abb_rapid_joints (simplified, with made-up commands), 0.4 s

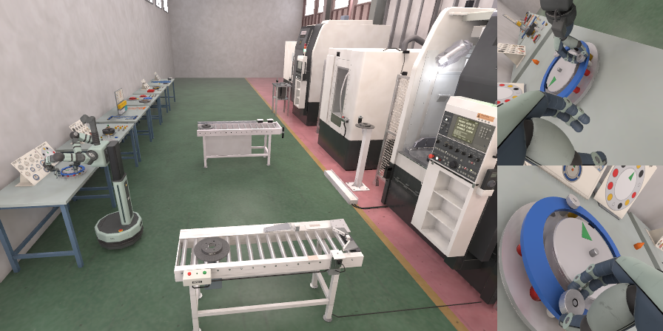R joints 126 -18 55 125 71 -6 88, 362 -63 905, 1 0 -100, 67 -74 0, 22, tips 9 22 104, 21 56 105, 4 57 105, -8 36 47. L joints 131 52 39 112 30 -35 -111, 426 188 970, 0 0 -100, -1 100 0, 35, tips 12 -16 104, 20 -63 105, 5 -63 105, -8 -34 55. Torso joints 738. Base. Camera -1189 3054 2307, -12 -91 -41, -99 12 1
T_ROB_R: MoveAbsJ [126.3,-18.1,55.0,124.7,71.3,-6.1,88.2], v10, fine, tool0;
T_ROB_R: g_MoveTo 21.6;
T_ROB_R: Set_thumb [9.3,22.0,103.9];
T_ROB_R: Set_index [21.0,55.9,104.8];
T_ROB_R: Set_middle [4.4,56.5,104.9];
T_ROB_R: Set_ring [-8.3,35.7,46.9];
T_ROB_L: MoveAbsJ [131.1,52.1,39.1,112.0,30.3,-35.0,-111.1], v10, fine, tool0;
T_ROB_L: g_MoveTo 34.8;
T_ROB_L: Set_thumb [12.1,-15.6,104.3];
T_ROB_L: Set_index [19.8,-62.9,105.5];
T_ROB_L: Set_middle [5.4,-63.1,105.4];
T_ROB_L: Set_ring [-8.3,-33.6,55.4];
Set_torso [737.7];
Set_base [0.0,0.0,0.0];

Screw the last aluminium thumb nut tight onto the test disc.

T_ROB_R: MoveAbsJ [123.1,-19.2,54.6,112.6,74.7,-23.3,98.8], v150, fine, tool0;
T_ROB_R: g_MoveTo 6.6;
T_ROB_R: Set_thumb [19.1,50.8,92.5];
T_ROB_R: Set_index [18.4,42.2,100.2];
T_ROB_R: Set_middle [4.4,44.3,99.7];
T_ROB_R: Set_ring [-8.3,35.8,46.9];
T_ROB_L: MoveAbsJ [131.2,52.1,39.1,112.1,30.3,-35.0,-111.1], v10, fine, tool0;
T_ROB_L: Set_thumb [12.2,-14.7,104.3];
T_ROB_L: Set_index [19.8,-62.9,104.7];
T_ROB_L: Set_middle [5.4,-62.8,104.7];
T_ROB_L: Set_ring [-8.3,-33.6,55.6];
Set_base [0.0,-0.2,0.0];
